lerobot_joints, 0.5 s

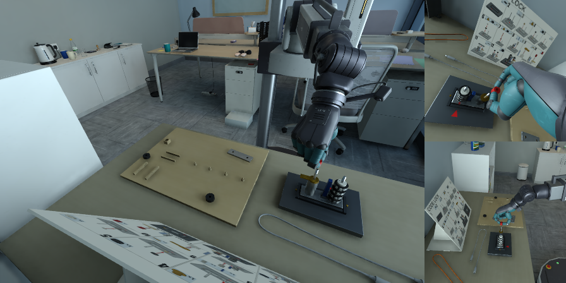R joints -14 84 46 -15 -51 38, 672 135 120, 2 12 -99, 96 -27 -2, 0, tips 18 35 104, 19 60 105, 7 32 70, -8 28 65, -17 31 56. Torso joints 690. Base. Camera 1068 87 443, -70 -40 -59, -46 89 -6
{"j1.pos": -13.8, "j2.pos": 84.5, "j3.pos": 45.7, "j4.pos": -15.3, "j5.pos": -50.6, "j6.pos": 38.3, "grip.pos": 0, "thumb_x.pos": 18.1, "thumb_y.pos": 34.6, "thumb_z.pos": 104.2, "index_x.pos": 19.2, "index_y.pos": 59.8, "index_z.pos": 104.6, "middle_x.pos": 6.6, "middle_y.pos": 32.3, "middle_z.pos": 69.7, "ring_x.pos": -8.1, "ring_y.pos": 28.2, "ring_z.pos": 64.6, "little_x.pos": -16.6, "little_y.pos": 30.6, "little_z.pos": 56.1, "t1.pos": 689.7, "forward.pos": 0.0, "left.pos": 0.0, "turn_left.pos": 0.0}

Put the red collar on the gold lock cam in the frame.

{"j1.pos": -14.1, "j2.pos": 83.8, "j3.pos": 46.9, "j4.pos": -14.5, "j5.pos": -49.8, "j6.pos": 37.6, "grip.pos": 0, "thumb_x.pos": 18.4, "thumb_y.pos": 37.7, "thumb_z.pos": 102.2, "index_x.pos": 19.8, "index_y.pos": 54.7, "index_z.pos": 102.0, "middle_x.pos": 6.5, "middle_y.pos": 32.4, "middle_z.pos": 69.7, "ring_x.pos": -8.4, "ring_y.pos": 28.3, "ring_z.pos": 62.8, "little_x.pos": -16.5, "little_y.pos": 30.2, "little_z.pos": 57.9, "t1.pos": 689.7, "forward.pos": 0.0, "left.pos": 0.0, "turn_left.pos": 0.0}
